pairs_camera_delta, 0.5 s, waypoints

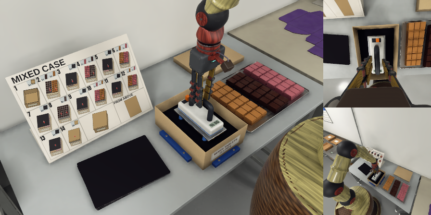R 128 -35 909, 1 72 69, 80 -42 43, 32. Base. Camera 778, -1 -72 -69

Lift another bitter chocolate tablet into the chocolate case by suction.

position x=+0 y=+0 z=+0 rotation rx=-0.5 ry=+0.3 rz=-0.3 | base forward=+0 left=+0 turn_left=+0.0
